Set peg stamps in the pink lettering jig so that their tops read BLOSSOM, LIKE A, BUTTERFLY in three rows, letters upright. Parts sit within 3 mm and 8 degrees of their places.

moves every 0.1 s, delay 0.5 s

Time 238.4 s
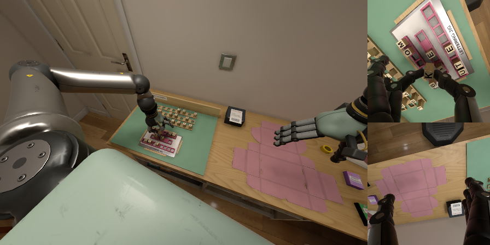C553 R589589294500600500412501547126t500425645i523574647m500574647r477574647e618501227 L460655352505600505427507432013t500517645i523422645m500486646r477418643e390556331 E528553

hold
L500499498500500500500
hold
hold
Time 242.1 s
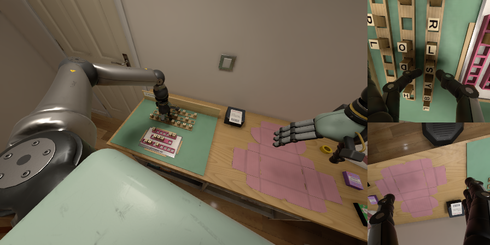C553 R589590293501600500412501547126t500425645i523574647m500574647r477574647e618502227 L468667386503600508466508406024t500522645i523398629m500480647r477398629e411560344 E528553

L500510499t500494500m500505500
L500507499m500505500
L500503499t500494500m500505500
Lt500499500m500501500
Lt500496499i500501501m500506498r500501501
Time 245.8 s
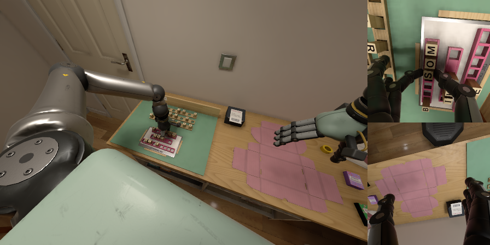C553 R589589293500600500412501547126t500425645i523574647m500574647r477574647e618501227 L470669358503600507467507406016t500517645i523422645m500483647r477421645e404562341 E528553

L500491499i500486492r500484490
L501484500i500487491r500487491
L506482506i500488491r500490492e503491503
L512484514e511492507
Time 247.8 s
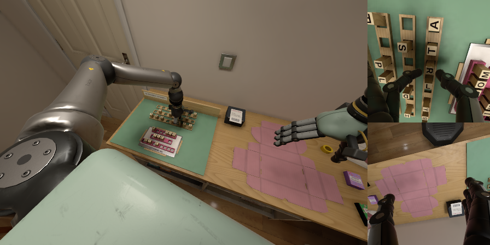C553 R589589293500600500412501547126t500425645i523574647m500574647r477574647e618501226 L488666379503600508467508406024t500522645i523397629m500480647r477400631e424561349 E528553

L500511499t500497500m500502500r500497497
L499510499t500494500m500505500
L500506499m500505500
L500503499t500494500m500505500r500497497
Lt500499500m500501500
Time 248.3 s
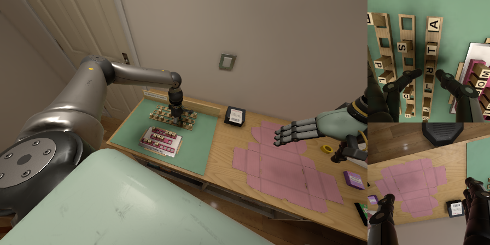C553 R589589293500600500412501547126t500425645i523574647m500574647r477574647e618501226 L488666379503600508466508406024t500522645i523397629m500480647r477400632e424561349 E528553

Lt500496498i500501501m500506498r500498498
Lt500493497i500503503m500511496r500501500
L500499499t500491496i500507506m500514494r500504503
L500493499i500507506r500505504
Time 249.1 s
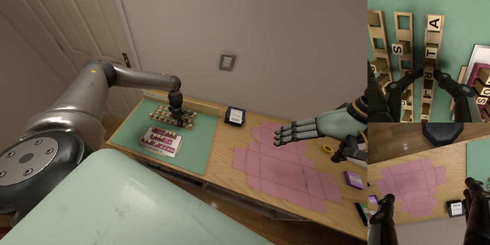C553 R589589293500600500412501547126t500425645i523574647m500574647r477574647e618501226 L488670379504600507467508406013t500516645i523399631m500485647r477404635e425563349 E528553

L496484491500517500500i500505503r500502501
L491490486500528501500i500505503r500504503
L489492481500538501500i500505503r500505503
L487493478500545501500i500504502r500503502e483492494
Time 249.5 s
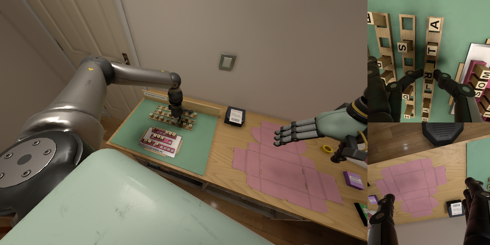C553 R589589293500600500412501547126t500425645i523574647m500574647r477574647e618501226 L488665379504600508467508406013t500516645i523407637m500485647r477409639e423560349 E528553

L485494476500549500500r500500499e482490493
Re500501502 L485494476499549500500i500503501r500500499
L486496476499550501500i500503501r500501500e486496494
L486498476500550501500i500503501r500505502e491494495
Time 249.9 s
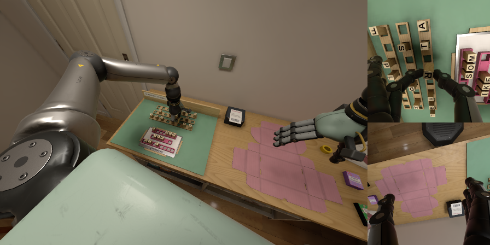C553 R589590293500600499412501547126t500425645i523574647m500574647r477574647e618502227 L485657375506600506439508421013t500516645i523414641m500485647r477413641e416556346 E528553

L487496477500550501500i500504501r500506503
L486499475500550501500
L486500475500550500500
L486500476500550500500
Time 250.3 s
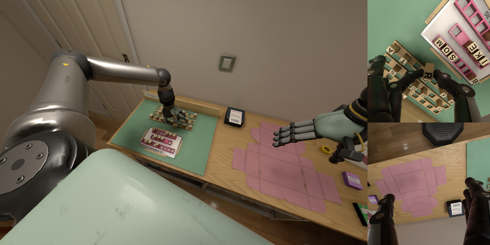C553 R589590294501600500412501547126t500425645i523574647m500574647r477574647e619502227 L480655366508600502404508474013t500516645i523418643m500485647r477415642e410554344 E528553

L486501476500550501500e497496498
L486502476500551501500e497497498
L487502477500549500500e498497498
L488503479500543500500e497499498
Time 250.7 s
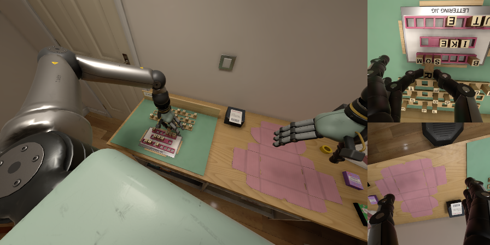C553 R589590293500600500412501547126t500425645i523574647m500574647r477574647e618502227 L473655354506600495418507556013t500516645i523423645m500485647r477421645e403552340 E528553

L490505482500537500500
L492507486500528501500
L495505490500518500500
L498503494500509500500
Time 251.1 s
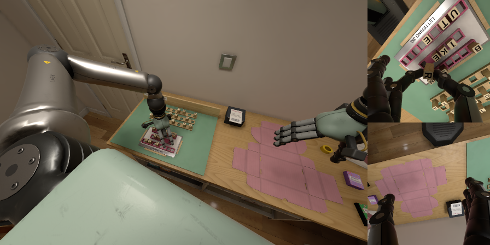C553 R589589293500600500412501547126t500425645i523574647m500574647r477574647e618501227 L468654345501600493470507595013t500516645i523423645m500485647r477421645e402550339 E528553

hold
hold
L500499499500500500500
hold
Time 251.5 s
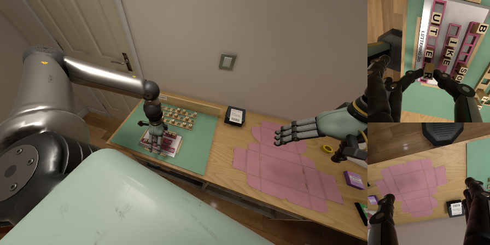C553 R589589294500600500412501547126t500425645i523574647m500574647r477574647e618501227 L463657337497600494529507596013t500516645i523423645m500485647r477421645e400550338 E528553

L500501499
L500509500498499501500
L500517501497499501500
L500520500498499501500e506515505
L500519499t500494498m500511496r500501500
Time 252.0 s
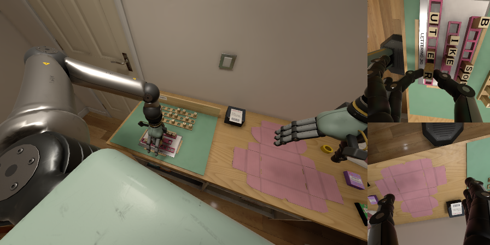C553 R589589294500600500412501547126t500425645i523574647m500574647r477574647e618501227 L463657336497600493534507594013t500516645i523423645m500485647r477421645e400550338 E528553

L499514499t500498499m500504499
L499508499t500501500m500499500r500499500
Lr500499500
L500500499t500501500m500499500
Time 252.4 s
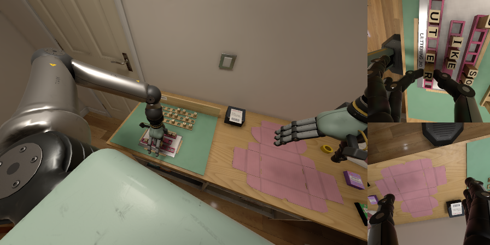C553 R589589294500600500412501547126t500425645i523574647m500574647r477574647e618501227 L463662337496599491533510594013t500516645i523423645m500485647r477421645e402552340 E528553

hold
Lt500503500i500495498m500497500r500496498
Lt500504500m500496500
Li500493497m500497500r500493496
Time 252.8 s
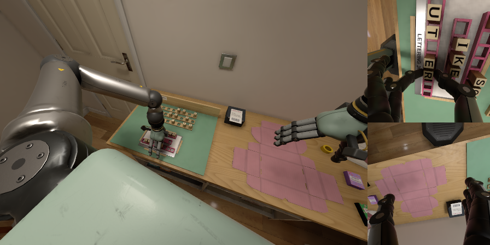C553 R589589294501600500412501547126t500425645i523574647m500574647r477574647e618501227 L462668336496599490532511594016t500517645i523423645m500483647r477421645e404557340 E528553

Li500488493r500487492
Li500487492r500487491
L500492499i500489493r500489492
L500484499i500493495r500493495
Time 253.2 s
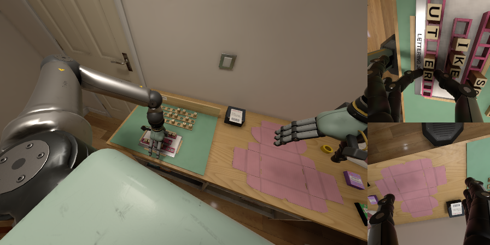C553 R589589294500600500412501547126t500425645i523574647m500574647r477574647e618501227 L462668336496599490532511594021t500520645i523420643m500481647r477419644e404557340 E528553

L505482504i500494495r500495497
L512484511i500494496r500496497
L521489521r500497497
L528493530500501500500i500497498
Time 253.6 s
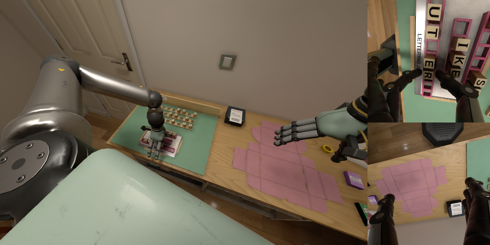C553 R589589294500600500412501547126t500425645i523574647m500574647r477574647e618501227 L462667337496599490532510594024t500522645i523406636m500480647r477405635e403556340 E528553

L534495536r500496496e536494517
L537496539r500496496e541494517
L539498541e546498515
L538501540502500499500e544500512
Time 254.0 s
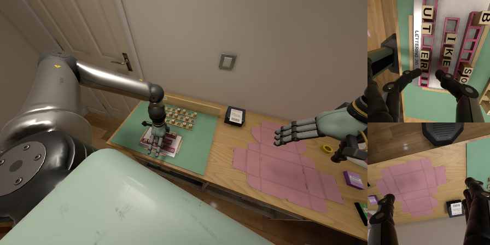C553 R590589294501600500412501547126t500425645i523574647m500574647r477574647e618501227 L468661342496599490532510594024t500522645i523399630m500480647r477401632e407554342 E528553

L534502536
L529503531r500496496
L521506523
L514507515
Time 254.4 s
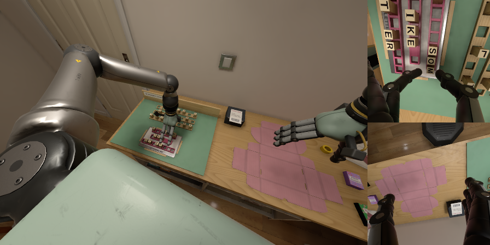C553 R589590294501600500412501547126t500425645i523574647m500574647r477574647e618502227 L483660359496599490533511594024t500522645i523398629m500480647r477402633e424552349 E528553

L507508507
L502508502r500496496
L499506500
hold
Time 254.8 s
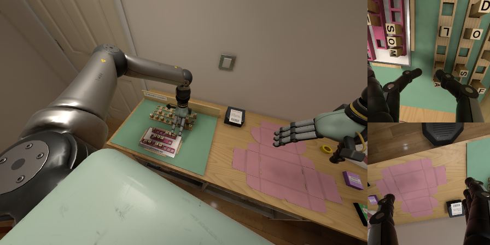C553 R589590293500600500412501547126t500425645i523574647m500574647r477574647e618502227 L496663373496600491533510594024t500522645i523398629m500480647r477402633e440555352 E528553

hold
Lr500496496
hold
L499504499500501500500
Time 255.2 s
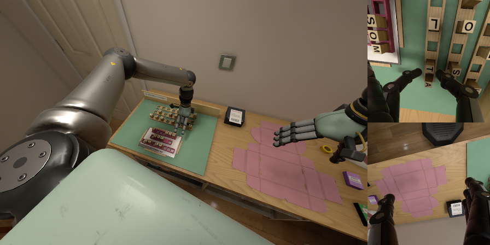C553 R589590293500600500412501547126t500425645i523574647m500574647r477574647e618502227 L498667375496600491533509594024t500522645i523398629m500480647r477403634e443557352 E528553

L499510499t500498500m500502500r500495495
L499511499t500494500m500506500
L500508499
L500504499t500494500m500506500
Lt500499499
Lt500496498m500507497r500496496
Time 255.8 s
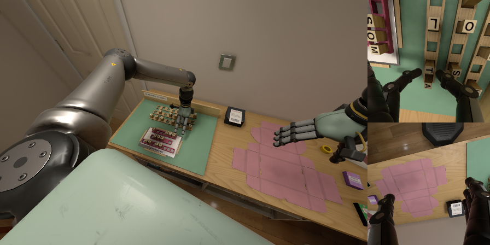C553 R589590293500600500412501547126t500425645i523574647m500574647r477574647e618502227 L498668375497600492534509594024t500522645i523398629m500480647r477403634e443557352 E528553

Lt500493497i500503502m500511495r500498498
L499499499t500491497i500507506m500514494r500502501
L499494499r500504503
L500486499t500491497i500506505r500504503
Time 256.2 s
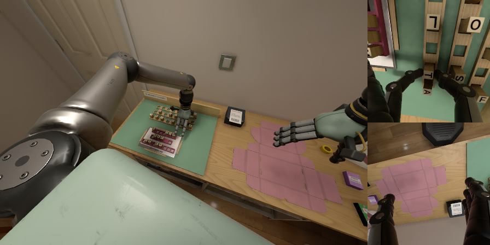C553 R589590293500600500412501547126t500425645i523574647m500574647r477574647e618502227 L498671375496600491534509594015t500517646i523398629m500484648r477402634e444560352 E528553

L500477499i500506505r500502502
L499472498i500506504r500501501
L493475494
L484483487
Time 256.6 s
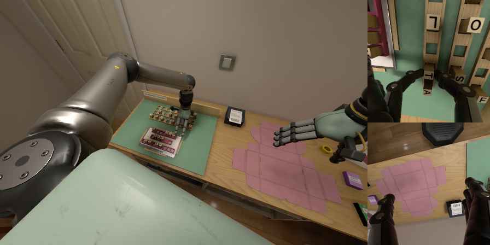C553 R589590293500600500412501547126t500425645i523574647m500574647r477574647e618502227 L498671375496600491534509594013t500517645i523401632m500486647r477405635e444560352 E528553

L473489479i500499499
L463492472e459492493
L455494466501500500500e452494488
L451496463e446499484
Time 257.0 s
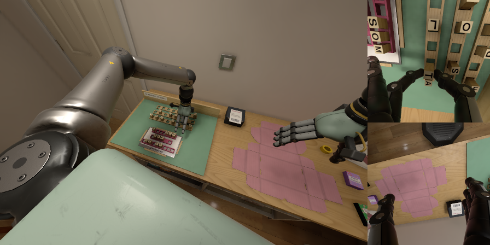C553 R589590293500600500412501547126t500425645i523574647m500574647r477574647e618502227 L498663375497600492534509594013t500516645i523409639m500486647r477410640e442555352 E528553

L449497461500500500500e447501480
L450499462
L455502465500500500500
L461503470
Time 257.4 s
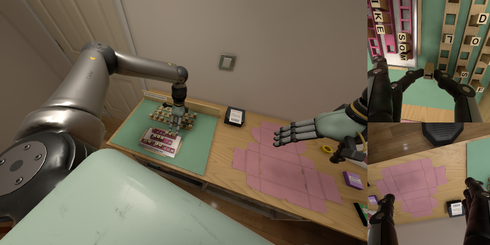C553 R589589293500600499412501547126t500425645i523574647m500574647r477574647e618502226 L484656365497600492534508594013t500516645i523416643m500486647r477411640e422550348 E528553

L471504477
L481505483
L491503491
L497501497
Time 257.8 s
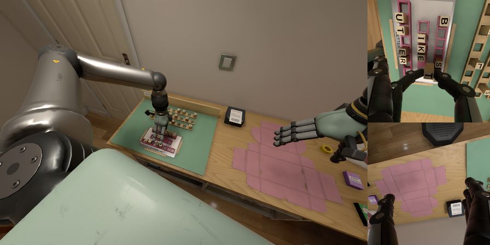C553 R589590293500600500412501547126t500425645i523574647m500574647r477574647e619502227 L463656349497600493534507594013t500516645i523416643m500486647r477411640e399552337 E528553

hold
hold
L500509499500499500500
L500519499
